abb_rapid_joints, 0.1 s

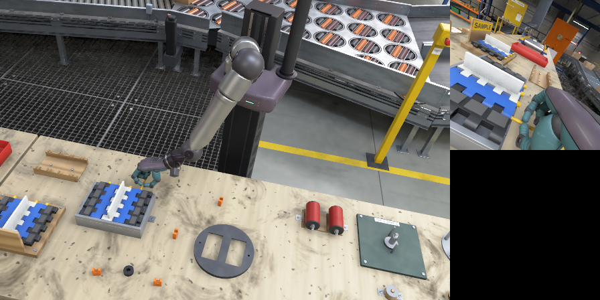R joints -22 66 -25 96 97 -29 -10, 600 -114 42, 28 -18 -94, 27 -93 25, 0, tips 18 36 107, 19 52 108, 6 44 66, -10 41 59, -22 41 53. Torso joints 817. Base. Camera 1389 470 1163, -68 -25 -68, -44 89 11
MoveAbsJ [-22.3,66.4,-24.5,96.4,97.1,-28.9,-10.5], vmax, fine, tool0;
g_MoveTo 0.0;
Set_thumb [18.0,36.1,106.6];
Set_index [19.5,52.0,108.2];
Set_middle [6.3,44.5,66.3];
Set_ring [-10.2,41.3,58.9];
Set_little [-21.6,40.6,53.3];
Set_torso [817.2];
Set_base [0.0,0.0,0.0];

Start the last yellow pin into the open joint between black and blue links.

MoveAbsJ [-22.5,66.3,-24.8,97.0,96.5,-28.6,-9.6], vmax, fine, tool0;
Set_thumb [18.5,37.6,106.2];
Set_index [19.5,50.5,107.7];
Set_middle [6.3,44.6,66.3];
Set_ring [-10.5,41.6,58.8];
Set_little [-21.1,40.5,53.6];
Set_base [0.0,0.1,0.0];
